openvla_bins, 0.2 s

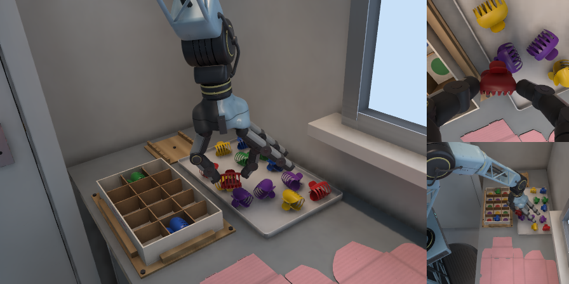R 35 63 803, 16 88 44, 99 -16 -3, 43, tips 0 -34 176, 30 122 160, 0 33 178, -30 122 159. Base. Camera 527, -8 -89 -46

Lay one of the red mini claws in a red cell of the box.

102 121 147 122 57 93 68 128 128 128 128 128 128 128 128 128 128 128 128 128 128 128
